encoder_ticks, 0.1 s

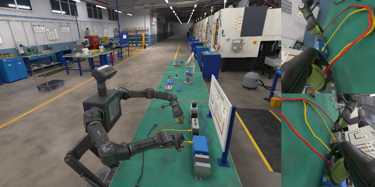R joints 80 49 -77 82 116 -48 -80, 600 -170 61, 49 17 -85, -3 98 17, 2, tips 17 34 106, 19 58 108, 6 45 63, -10 43 56, -22 42 50. L joints 75 40 -69 85 99 -49 -64, 599 94 66, 49 -16 -85, 2 98 -17, 4, tips 19 -33 107, 18 -58 107, 7 -45 62, -10 -43 56, -22 -42 51. Torso joints 339. Base. Camera 592 -1008 743, -25 90 -36, 97 25 -5
2954,2606,1168,2985,3370,1500,1142,2,17,34,106,19,58,108,6,45,63,-10,43,56,-22,42,50,2900,2503,1264,3020,3174,1490,1325,4,19,-33,107,18,-58,107,7,-45,62,-10,-43,56,-22,-42,51,339,0,0,2048

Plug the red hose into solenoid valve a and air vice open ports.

2947,2600,1170,2969,3370,1502,1134,0,17,38,104,20,51,103,6,45,63,-11,43,56,-22,42,50,2897,2482,1265,2984,3175,1490,1310,0,19,-39,104,20,-50,103,7,-45,62,-11,-42,56,-22,-42,50,339,0,0,2048
